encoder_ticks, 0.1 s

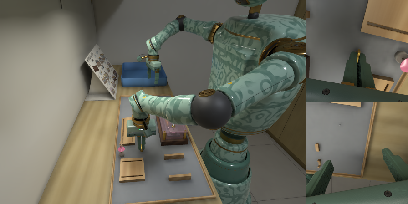R joints 113 68 -123 119 111 -85 54, 399 -334 139, 0 0 -100, 34 -94 0, 88. L joints 84 27 -103 86 104 -84 -4, 497 140 37, -1 1 -100, 100 0 -1, 3. Torso joints 340. Base. Camera 528 703 570, -11 -86 -49, -99 11 3
3329,2826,650,3403,3306,1086,2663,88,3003,2360,872,3022,3230,1092,2000,3,340,0,0,2048

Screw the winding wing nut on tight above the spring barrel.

3329,2825,650,3403,3306,1086,2662,88,3043,2373,879,3054,3272,1055,2021,0,340,0,0,2048
